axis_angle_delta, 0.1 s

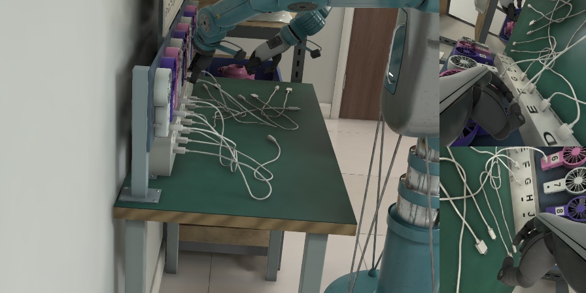R 490 -289 77, 30 -42 -86, 81 59 0, 15, tips 17 26 106, 18 68 107, 7 43 74. L 624 47 131, 38 4 -92, -13 99 -1, 0, tips 20 -36 106, 19 -57 107, 7 -45 63. Base. Camera 309 1539 605, 14 -91 -39, -98 -18 6

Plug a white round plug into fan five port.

right position: 0.1 0.0 0.0; gripper: 1.5; thumb: 0.0 0.0 0.0; index: 0.1 -0.1 0.0; middle: 0.0 0.0 0.0
left position: 0.4 0.2 0.1; rotation: -0.09 -0.74 0.66 0.3; gripper: 0.0; thumb: 0.1 -2.1 -1.3; index: 0.5 1.9 -1.4; middle: 0.0 0.0 0.0
base: 0.0 0.0 0.0
